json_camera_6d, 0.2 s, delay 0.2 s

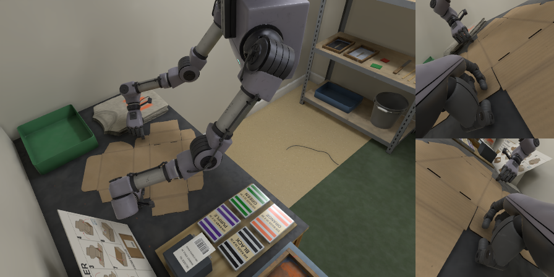R -326 -7 1421, 9 83 55, 14 54 -83, 9, tips 16 29 108, 22 63 109, 5 43 74, -11 41 66, -27 37 59. L -270 246 1163, 3 56 83, 16 81 -56, 9, tips 16 -29 108, 22 -64 110, 5 -43 74, -11 -40 66, -27 -37 60. Base. Camera 978, -6 -71 -70
{"right": {"position": [-0.326, -0.007, 1.421], "rotation": [0.986, -0.153, 0.070, 0.142, 0.540, -0.830], "gripper": 0.009, "thumb": [0.016, 0.029, 0.108], "index": [0.022, 0.063, 0.109], "middle": [0.005, 0.043, 0.074], "ring": [-0.011, 0.041, 0.066], "little": [-0.027, 0.037, 0.059]}, "left": {"position": [-0.270, 0.246, 1.163], "rotation": [0.987, -0.149, 0.068, 0.161, 0.814, -0.558], "gripper": 0.009, "thumb": [0.016, -0.029, 0.108], "index": [0.022, -0.064, 0.110], "middle": [0.005, -0.043, 0.074], "ring": [-0.011, -0.040, 0.066], "little": [-0.027, -0.037, 0.060]}, "base": [0.000, 0.000, 0.000]}

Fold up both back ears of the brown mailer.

{"right": {"position": [-0.324, -0.001, 1.411], "rotation": [0.986, -0.152, 0.069, 0.142, 0.542, -0.829], "gripper": 0.009, "thumb": [0.015, 0.029, 0.108], "index": [0.022, 0.063, 0.110], "middle": [0.005, 0.043, 0.074], "ring": [-0.011, 0.041, 0.066], "little": [-0.027, 0.037, 0.059]}, "left": {"position": [-0.271, 0.235, 1.170], "rotation": [0.987, -0.149, 0.069, 0.161, 0.813, -0.559], "gripper": 0.009, "thumb": [0.016, -0.029, 0.108], "index": [0.022, -0.064, 0.110], "middle": [0.005, -0.044, 0.074], "ring": [-0.011, -0.040, 0.066], "little": [-0.027, -0.037, 0.060]}, "base": [0.000, 0.000, 0.000]}
